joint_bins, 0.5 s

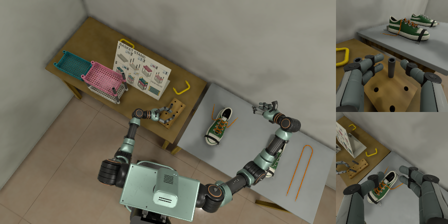R joints 48 48 79 71 -98 64, 625 -450 443, 54 40 -74, 51 -86 -10, 30, tips 0 -24 145, 12 23 147, -12 23 147. L joints 9 0 77 72 -70 2, 535 25 113, 31 -90 -31, -95 -33 0, 34, tips 0 26 145, 12 -25 147, -12 -26 147. Torso joints 722. Base. Camera 95 75 1607, 29 -2 -96, 24 -97 9

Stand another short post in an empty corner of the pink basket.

128 128 128 128 128 128 61 128 128 128 128 128 128 128 128 128 133 122 111 127 133 116 69 128 128 128 128 128 128 128 128 128 128 128 128 128
